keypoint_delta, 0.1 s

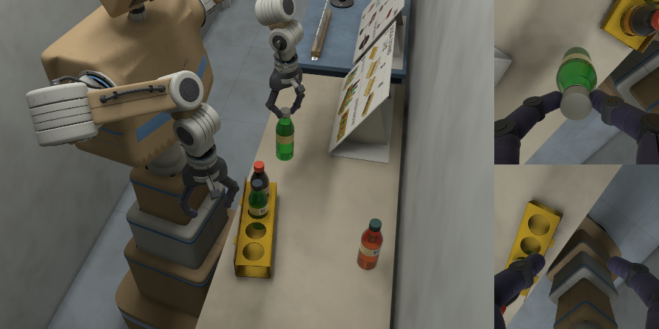R -118 821 675, 0 100 0, -95 0 -30, 58, tips 0 -38 146, 0 37 147. L 66 871 1049, 0 100 -1, -89 0 -45, 21, tips 0 19 145, 0 -19 146. Base. Camera 1916, -3 72 70, 100 5 0

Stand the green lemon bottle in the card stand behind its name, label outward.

R501500500504501501495501498t500500500i500501500 L502496499511499508485499495t500475487i500538478 B500500500
